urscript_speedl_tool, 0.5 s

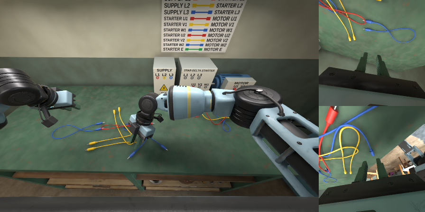R -109 454 209, -36 86 -37, 69 -2 -72, 26. L -378 339 319, -10 87 49, -98 1 -21, 25. Base. Head 0 46. Camera 1347, 0 72 70, 100 0 0

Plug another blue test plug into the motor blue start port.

speedl(in_tool([0.002, -0.002, 0.037, -0.05, 0.01, -0.09]), a=5) # right
rq_move(194) # right
speedl(in_tool([0.000, 0.000, 0.000, 0.00, 0.00, 0.00]), a=5) # left
rq_move(196) # left
set_base([0.000, 0.000, 0.000])
set_head([0.00, 0.00])
